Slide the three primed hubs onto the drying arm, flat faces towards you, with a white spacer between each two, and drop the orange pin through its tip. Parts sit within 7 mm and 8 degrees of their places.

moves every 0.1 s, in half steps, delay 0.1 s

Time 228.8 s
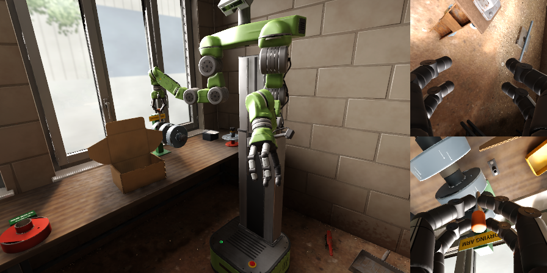C516 R415555626494598518406500465001t518490643i518507642m482516646r482484646e483528584 L543568385495575434449441437068t518542646i518458647m482458647r482541646e576558486

B472555499
B474553499
B477547499
B481538500
B486527500
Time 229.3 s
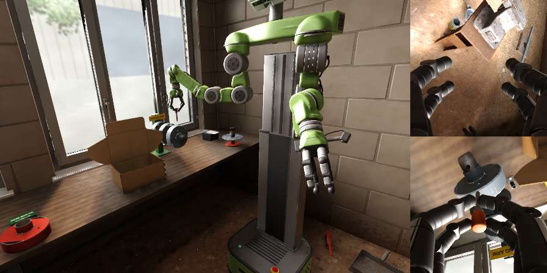C516 R447553614493598518406500466001t518490643i518507642m482516646r482484646e512528574 L574568373494575435449441437068t518542646i518458647m482458647r482541646e605558475

B493514500
hold
hold
hold
hold
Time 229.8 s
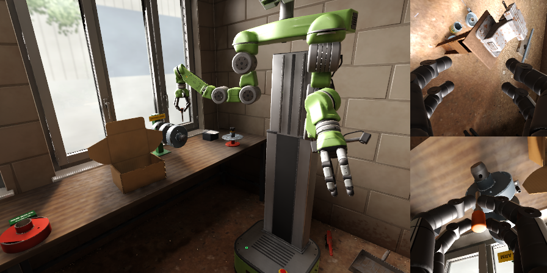C516 R454554612493598518406500466001t518490643i518507642m482516646r482484646e519528571 L581568371494575435449441437068t518542646i518458647m482458647r482541646e613558473

hold
hold
hold
hold
hold
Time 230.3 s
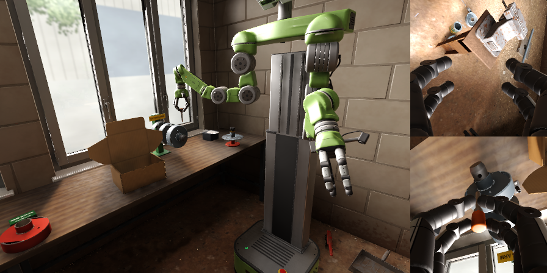C516 R454554612493598518406500466001t518490643i518507642m482516646r482484646e520528571 L582568371494575435449441437068t518542646i518458647m482458647r482541646e613558473

hold
hold
hold
hold
R504512501
